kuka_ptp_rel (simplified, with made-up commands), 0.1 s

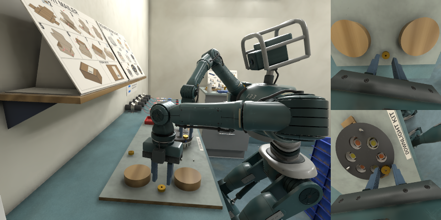R joints 137 -9 -131 93 -33 55 169, 395 56 74, 0 0 -100, -96 27 0, 34. L joints 119 59 -123 91 -76 82 -78, 483 369 56, 0 1 -100, -97 25 0, 35. Torso joints 251. Base. Camera 455 828 392, 5 -97 -25, -100 -6 3

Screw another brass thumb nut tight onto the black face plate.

R: PTP_REL {A1 0.71, A2 0.46, A3 0.45, A4 0.01, A5 0.33, A6 0.86, A7 -0.17}
L: PTP_REL {A1 -0.92, A2 0.09, A3 -0.14, A4 0.17, A5 -0.48, A6 -0.98, A7 0.12}
